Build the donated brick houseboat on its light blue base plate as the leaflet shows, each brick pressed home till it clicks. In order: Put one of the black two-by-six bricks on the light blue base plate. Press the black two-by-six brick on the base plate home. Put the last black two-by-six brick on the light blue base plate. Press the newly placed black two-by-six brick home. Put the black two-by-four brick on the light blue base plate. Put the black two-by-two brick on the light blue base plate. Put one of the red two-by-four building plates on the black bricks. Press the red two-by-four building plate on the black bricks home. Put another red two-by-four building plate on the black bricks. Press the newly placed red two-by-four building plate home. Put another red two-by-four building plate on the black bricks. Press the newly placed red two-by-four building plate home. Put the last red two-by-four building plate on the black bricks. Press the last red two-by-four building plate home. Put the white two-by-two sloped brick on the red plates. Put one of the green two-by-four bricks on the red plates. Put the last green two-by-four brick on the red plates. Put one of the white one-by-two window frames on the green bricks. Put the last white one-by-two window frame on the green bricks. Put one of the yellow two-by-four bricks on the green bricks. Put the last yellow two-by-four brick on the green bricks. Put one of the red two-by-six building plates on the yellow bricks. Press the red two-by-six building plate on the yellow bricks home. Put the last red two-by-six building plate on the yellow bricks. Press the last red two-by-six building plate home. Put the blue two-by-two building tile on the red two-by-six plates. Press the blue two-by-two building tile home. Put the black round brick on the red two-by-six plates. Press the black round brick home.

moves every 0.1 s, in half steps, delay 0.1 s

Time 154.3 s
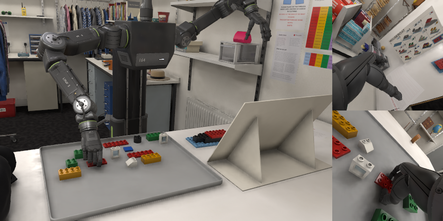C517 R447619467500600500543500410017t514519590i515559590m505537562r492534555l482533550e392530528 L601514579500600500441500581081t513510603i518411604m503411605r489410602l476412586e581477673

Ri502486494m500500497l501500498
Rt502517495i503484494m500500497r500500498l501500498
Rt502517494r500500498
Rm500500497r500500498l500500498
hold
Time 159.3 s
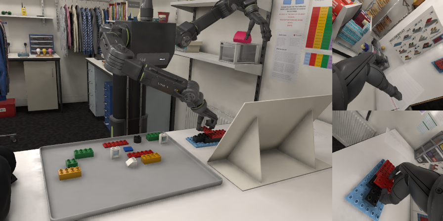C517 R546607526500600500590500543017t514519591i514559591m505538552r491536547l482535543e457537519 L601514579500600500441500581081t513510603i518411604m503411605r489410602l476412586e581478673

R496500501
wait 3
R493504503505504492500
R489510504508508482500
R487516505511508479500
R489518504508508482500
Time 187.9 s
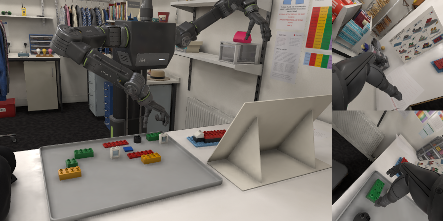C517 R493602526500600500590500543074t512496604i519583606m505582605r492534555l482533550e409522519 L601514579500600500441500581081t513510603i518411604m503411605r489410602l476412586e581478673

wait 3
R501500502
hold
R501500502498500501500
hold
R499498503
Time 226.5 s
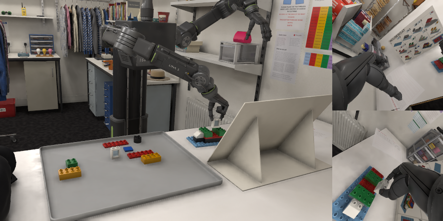C517 R556593525500600500594500534015t514520604i513558605m506538552r491535547l482535543e466520521 L602514579500600500441500581081t513510603i518411604m503411605r489410602l476412586e581478673

hold
hold
R498500501t502528489i505471488r500501500
hold
hold
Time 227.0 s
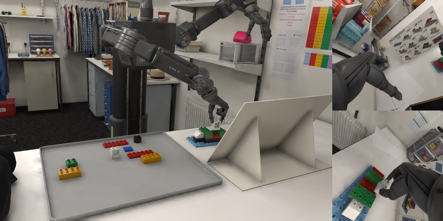C517 R556594525500600500594500534015t514520604i512558605m506538552r491536547l482535543e467521521 L601514579500600500441500581081t513510603i518411604m503411605r489410602l476412586e581478673

hold
hold
hold
R496498500t501528489
R496496500
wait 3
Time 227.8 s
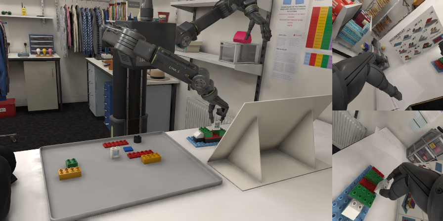C517 R556594525500600499594500534015t513520604i512558605m506538552r491536547l482535543e467521521 L601514579500600500441500581081t513510603i518411604m503411605r489410602l476412586e581478673

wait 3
R498504501497498514500
R503508501493498526500
R503512501493498526500
R503512503496498517500
R501510502
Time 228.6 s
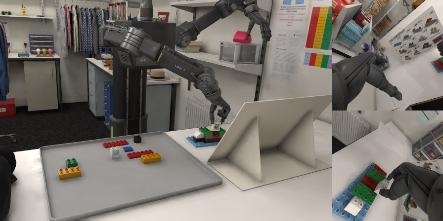C517 R557596525488599497593512535015t513520604i512558605m506538552r491536547l482535543e472521523 L601514579500600500441500581081t513510603i518411604m503411605r489410602l476412586e581478673

R499504503
R494500500503500490500
R489500498506500481500
R486506497506500476500
R488510496506500481500
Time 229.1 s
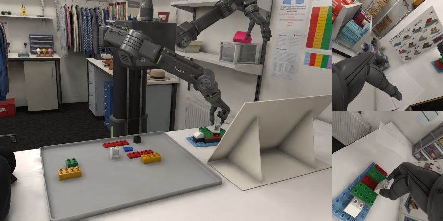C517 R557597525493600498593508535015t513520604i512558605m506538552r491536547l482535543e471522523 L601514579500600500441500581081t513510603i518411604m503411605r489410602l476412586e581478673

R490512497504500488500
R493516498
Rt501527490
hold
hold
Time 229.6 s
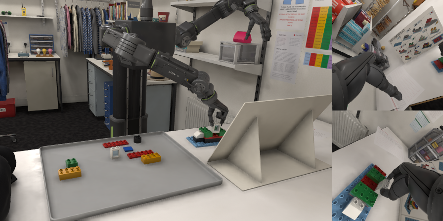C517 R556598525500600500594500535014t513522604i512559605m506538552r491536547l482535543e467526521 L601514579500600500441500581081t513510603i518411604m503411605r489410602l476412586e581478673

hold
hold
R494512500
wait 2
R498496501497500510500t501525491i506469487
R500482500494500519500e535466514
R501480502494500519500e534468515
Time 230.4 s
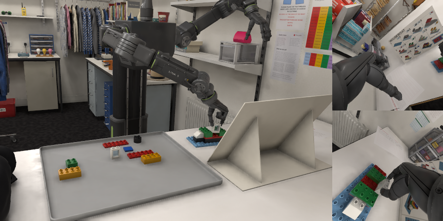C517 R556598525499600500594501535014t512522603i512560605m506538552r491536547l482535543e467525521 L601514579500600500441500581081t513510603i518411604m503411605r489410602l476412586e581478673

Re519474510
R497490503497500503500
hold
Rt504527490
R496500500500502500500
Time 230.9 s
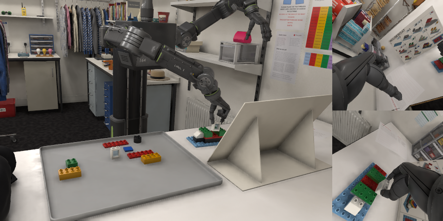C517 R556595525490599497593510535015t511521604i512558605m506538552r491536547l482535543e471520523 L601514579500600500441500581081t513510603i518411604m503411605r489410602l476412586e581478673

R498504501500508500500
R499508503501512502500
R500506506501512502500
R502502506502506499500
R497500503503502490500
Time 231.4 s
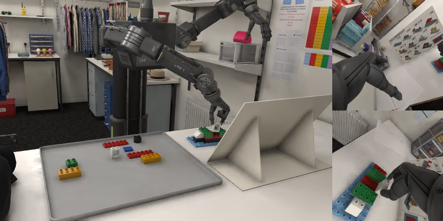C517 R556597525490599498595511530015t511521604i512558605m506538552r491536547l482535543e472519523 L601514579500600500441500581081t513510603i518411604m503411605r489410602l476412586e581478673

R491502499506500481500
R486506497507500478500
R483510496507500480500
R489514498
R492512501
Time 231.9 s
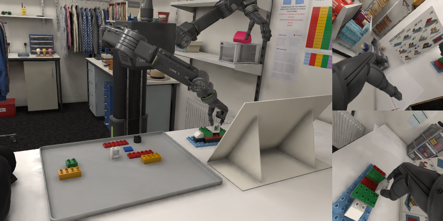C517 R556597525500600501595500530015t511521604i512558605m506538552r491536547l482535543e467523521 L601514579500600500441500581081t513510603i518411604m503411605r489410602l476412586e581478673

R496508501
Rt505528490
hold
hold
hold
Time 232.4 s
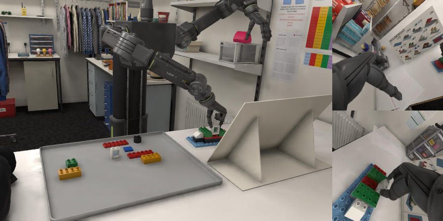C517 R555599525502600502595497530015t513520604i512558605m506538552r491536547l482535543e465525520 L601514579500600500441500581081t513510603i518411604m503411605r489410602l476412586e581478673

hold
hold
R498504501499498503500
R497508499495496504500
R497512499
R497512499
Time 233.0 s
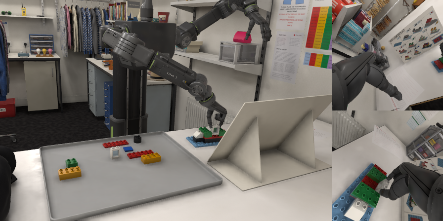C517 R555600525501600502595498531015t513520604i512558605m506538552r491536547l482535543e466525521 L601514579500600500441500581081t513510603i518411604m503411605r489410602l476412586e581478673

R496512500
R496514501
R496518500501500502500
R497520499
R497520499
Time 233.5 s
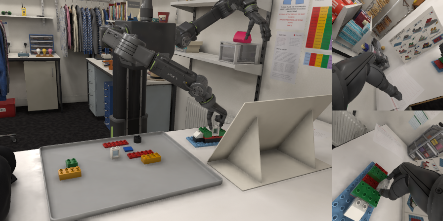C517 R555601525501600500595499531015t514520604i512558605m506538552r491536547l482535543e467526521 L601513579500600500441500581081t513510603i518411604m503411605r489410602l476412586e581478673

Ri505472488
hold
hold
hold
R496512500500500500500
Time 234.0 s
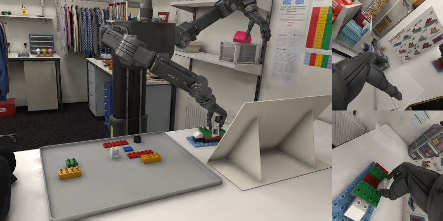C517 R556602524500600500595500531015t514519604i514557605m506538552r491536547l482535543e468527522 L601514579500600500441500581081t513510603i518411604m503411605r489410602l476412586e581478673

hold
hold
hold
R494506502
R494502502t502523493i502479493
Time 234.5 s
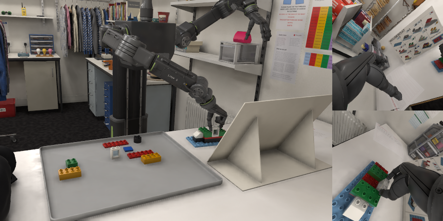C517 R556603524500600500595500531015t514519604i514557605m506538552r491536547l482535543e467527521 L601514579500600500441500581081t513510603i518411604m503411605r489410602l476412586e581478673

R494500502t500508498i500493498
Rt500499500i501500500
Rt500499500i501501500
Rt501498500i501501500
Rt500498500i500501500
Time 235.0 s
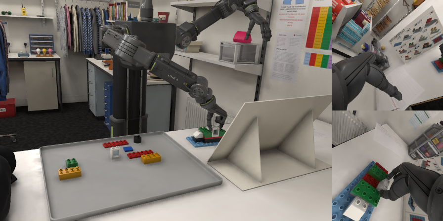C517 R556602524500600500595500531018t513518604i514559605m506538552r491536547l482535543e467527521 L601514579500600500441500581081t513510603i518411604m503411605r489410602l476412586e581478673

Rt500493500i500505500m500500502r500499501l500500501
Rt499495500i499507500m500499505r500499504l501498502
Rt500498500i499507500m500498506r500499503l500499504
Ri499506500m500499506r500499505l500499503
Rt500501500i499502500m500500505r500499504
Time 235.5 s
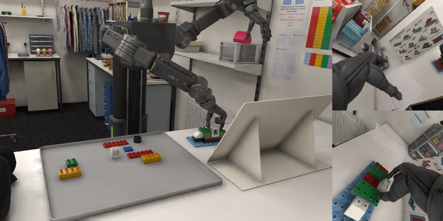C517 R555603524500600500595500531027t513512604i513566605m506536557r491535550l482533545e467527521 L601514579500600500441500581081t513510603i518411604m503411605r489410602l476412586e581478673

Ri500498500r500499504l500500501
Rr500500502l501500501
Ri500497500l501500501
Rr500500501l500500501
Rl500500501
R498496501m500500501l500500501
R498484501i500499501l500500501
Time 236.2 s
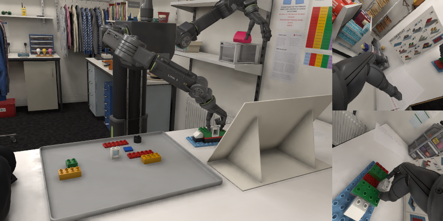C517 R555603524500600500595500531025t513513604i513565605m506536562r492534555l482533549e467527521 L601514579500600500441500581081t513510603i518411604m503411605r489410602l476412586e581478673

R496468500t500499500i500501500l500500501
R481448494e483466489
R460436485500498500500e463456482
R427446470500496500500i500501500e430466473
R397464456500492500500e403482471
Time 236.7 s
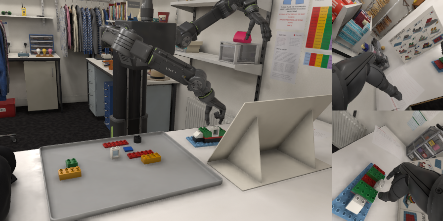C517 R552594523500600500595500532026t513512604i513566605m506536563r492534556l482533550e464522520 L602514579500600500441500581081t513510603i518411604m503411605r489410602l476412586e581478673

R376486444500492500500e389500472
R368496441502492499500e384508478
R366502442503492501500e385510486
R366502442503492501500e389514495
R366502442501492502500e396514501
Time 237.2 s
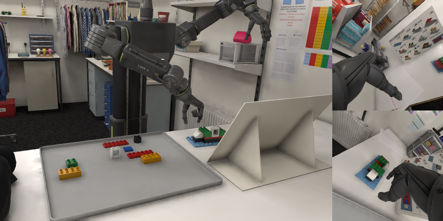C517 R527591511501600500593499537027t513512604i513567605m506536563r492534556l482533550e441520514 L601514579500600500441500581081t513510603i518411604m503411605r489410602l476412586e581478673

R366504442501492502500e398514507
R366504442501492502500
R366504442500492500500
R366502442500492500500e418512521
R366504442501490502500e432508519
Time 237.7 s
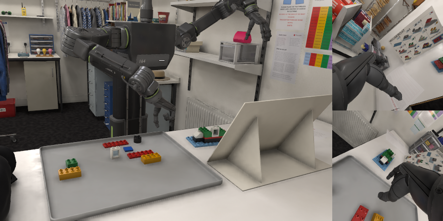C517 R500592498501600500591499542027t513512604i513567605m506536563r492534556l482533550e419522516 L601514579500600500441500581081t513510603i518411604m503411605r489410602l476412586e581479673

R366504442501490502500e441504520
R369506443501492502500e450508519
R374510443501492502500e460510518
R382518449501494502500e473510513
R401532459499494503500
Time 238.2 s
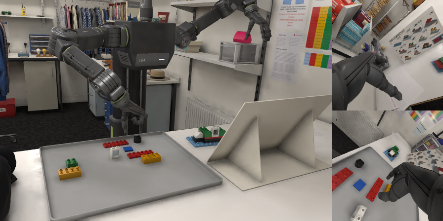C517 R473593485501600501588499547027t513512604i513567605m506536563r492534556l482533550e405524520 L601513579500600500441500581081t513510603i518411604m503411605r489410602l476412586e581478673

R424542469498494501500
R452544482
R475540490
R490526497
hold
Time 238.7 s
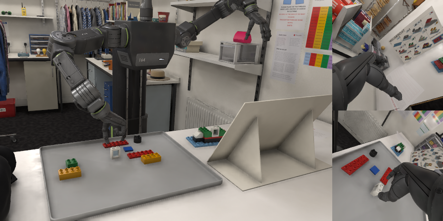C517 R460602479501600501587499550027t513512604i513567605m506536563r492534556l482533550e404528521 L601514579500600500441500581081t513510603i518411604m503411605r489410602l476412586e581478673

hold
hold
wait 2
R501498504
R503498503
hold
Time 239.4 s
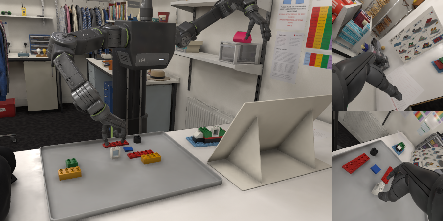C517 R460603480500600500587500550027t513512604i513567605m506536563r492534556l482533550e404528521 L601514579500600500441500581081t513510603i518411604m503411605r489410602l476412586e581478673

R501498504
hold
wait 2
R500508500500498500500
R500516500
R500524500
